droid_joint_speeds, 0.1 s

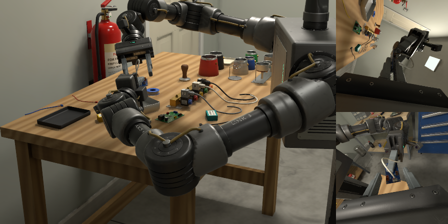R joints 96 35 -81 92 -53 44 -104, 531 -63 239, -23 82 -53, 97 16 -17, 58. L joints 70 31 -73 97 -16 35 -8, 520 -34 220, -18 -98 6, 17 3 99, 9. Torso joints 638. Base. Camera 318 1320 634, 9 -93 -35, -100 -9 -1

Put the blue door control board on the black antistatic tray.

[0.33, -0.23, -0.26, -0.13, -0.35, 0.01, -0.08, 0.47, 0.00, -0.01, 0.00, -0.01, 0.00, 0.00, 0.00, 1.00, 0.000, 0.000, 0.000, 0.00]
